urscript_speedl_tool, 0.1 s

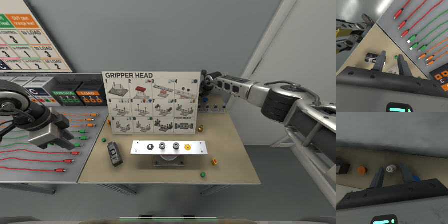R 182 477 562, -17 87 47, 94 0 33, 43. L -350 370 183, 0 100 0, -54 0 84, 34. Base. Head 0 49. Camera 1360, 0 75 66, 100 0 0

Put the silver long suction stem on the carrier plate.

speedl(in_tool([-0.020, 0.001, 0.036, 0.00, 0.00, 0.00]), a=5) # right
rq_move(155) # right
speedl(in_tool([0.000, 0.000, 0.000, 0.00, 0.00, 0.00]), a=5) # left
rq_move(176) # left
set_base([0.000, 0.000, 0.00])
set_head([0.00, 0.00])
